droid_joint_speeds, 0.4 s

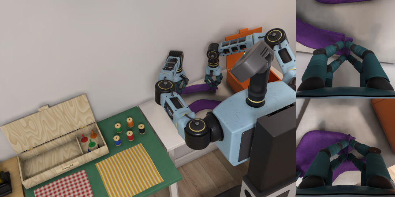R joints 107 24 -122 82 -69 69 5, 531 -124 860, -1 0 -100, -71 -70 1, 0, tips 19 -2 131, 19 14 131, -19 11 132, -19 -5 131. L joints 89 7 -98 48 95 -83 -39, 594 59 859, 0 0 -100, -17 98 0, 0, tips 18 5 132, 19 -10 132, -19 -5 132, -19 10 132. Torso joints 632. Base. Camera -580 602 2042, 69 -21 -69, -40 -91 -12

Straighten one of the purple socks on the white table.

[0.02, 0.01, 0.00, 0.04, 0.00, 0.00, 0.01, 1.00, 0.000, 0.000, 0.000, 0.000, 0.000, 0.000, 0.000, 0.000, 0.000, 0.000, 0.000, 0.000, 0.01, 0.05, 0.00, 0.09, 0.00, 0.00, 0.04, 1.00, 0.000, 0.000, 0.000, 0.000, 0.000, 0.000, 0.000, 0.000, 0.000, 0.000, 0.000, 0.000, 0.000, 0.000, 0.000, 0.000]
